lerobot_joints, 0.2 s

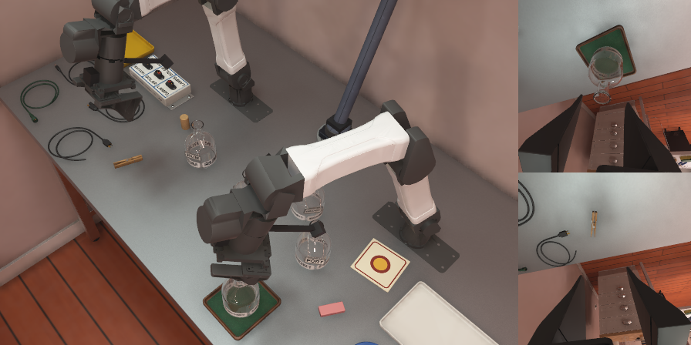R joints 1 8 79 72 90 1, 402 -296 992, 34 0 -94, 0 100 1, 60. L joints 17 22 69 72 83 -18, 438 174 961, 25 -21 -95, 59 81 -2, 60. Camera 729 522 1819, -41 -46 -79, -74 67 0
{"right_j1.pos": 0.6, "right_j2.pos": 8.2, "right_j3.pos": 79.3, "right_j4.pos": 72.5, "right_j5.pos": 90.0, "right_j6.pos": 0.9, "right_grip.pos": 80, "left_j1.pos": 17.3, "left_j2.pos": 22.1, "left_j3.pos": 68.5, "left_j4.pos": 71.9, "left_j5.pos": 82.8, "left_j6.pos": -17.7, "left_grip.pos": 80}

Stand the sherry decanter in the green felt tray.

{"right_j1.pos": 0.6, "right_j2.pos": 8.2, "right_j3.pos": 79.3, "right_j4.pos": 72.5, "right_j5.pos": 90.0, "right_j6.pos": 0.9, "right_grip.pos": 80, "left_j1.pos": 15.9, "left_j2.pos": 16.4, "left_j3.pos": 71.6, "left_j4.pos": 73.9, "left_j5.pos": 82.3, "left_j6.pos": -18.7, "left_grip.pos": 80}
